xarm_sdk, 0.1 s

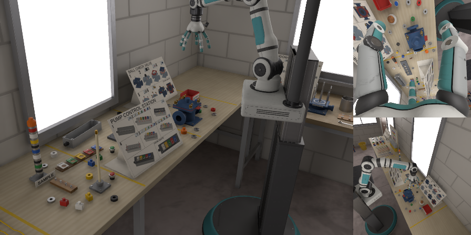R 475 -329 1238, 0 0 -100, 0 100 0, 158, tips 0 -90 147, 85 -28 147, 53 73 147, -53 73 147, -85 -28 147. Base. Camera 206 1698 1744, 16 -89 -43, -98 -19 4
arm.set_servo_cartesian([475.1, -328.6, 1238.4, -179.9, -0.1, 180.0])
arm.set_gripper_position(850)
arm.move_thumb(0.0, -89.8, 146.7)
arm.move_index(85.5, -27.9, 146.7)
arm.move_middle(52.8, 72.7, 146.7)
arm.move_ring(-52.8, 72.7, 146.7)
arm.move_little(-85.5, -27.9, 146.7)
base.move(0.0, 0.0, 0.0)

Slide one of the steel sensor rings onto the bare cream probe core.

arm.set_servo_cartesian([474.3, -330.9, 1231.6, -179.9, -0.1, 179.9])
arm.move_thumb(0.0, -85.8, 146.7)
arm.move_index(81.5, -26.9, 146.7)
arm.move_middle(50.8, 69.8, 146.7)
arm.move_ring(-50.8, 69.8, 146.7)
arm.move_little(-81.5, -26.9, 146.7)
